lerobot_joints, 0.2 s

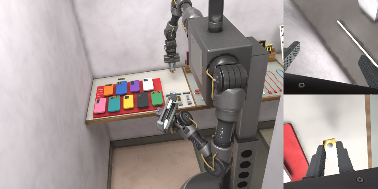R joints 4 100 -73 101 -20 -1 4, 154 -661 940, 0 0 -100, -100 2 0, 21. L joints 4 14 -42 137 70 48 -136, 312 330 1372, 6 55 83, -52 -69 49, 110. Torso joints 924. Base. Camera 380 1082 1972, 1 -82 -57, -99 7 -13
{"right_j1.pos": 3.6, "right_j2.pos": 99.6, "right_j3.pos": -73.2, "right_j4.pos": 101.0, "right_j5.pos": -20.2, "right_j6.pos": -0.7, "right_j7.pos": 4.4, "right_grip.pos": 19, "left_j1.pos": 4.0, "left_j2.pos": 13.7, "left_j3.pos": -41.6, "left_j4.pos": 137.1, "left_j5.pos": 70.2, "left_j6.pos": 48.3, "left_j7.pos": -135.9, "left_grip.pos": 100, "t1.pos": 923.7, "forward.pos": 0.0, "left.pos": 0.0, "turn_left.pos": 0.0}

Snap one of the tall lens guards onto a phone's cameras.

{"right_j1.pos": 3.5, "right_j2.pos": 99.8, "right_j3.pos": -73.5, "right_j4.pos": 101.2, "right_j5.pos": -19.7, "right_j6.pos": -0.9, "right_j7.pos": 4.4, "right_grip.pos": 0, "left_j1.pos": 3.9, "left_j2.pos": 13.8, "left_j3.pos": -41.6, "left_j4.pos": 137.4, "left_j5.pos": 70.2, "left_j6.pos": 48.4, "left_j7.pos": -136.1, "left_grip.pos": 100, "t1.pos": 923.6, "forward.pos": 64.4, "left.pos": 0.0, "turn_left.pos": 0.0}
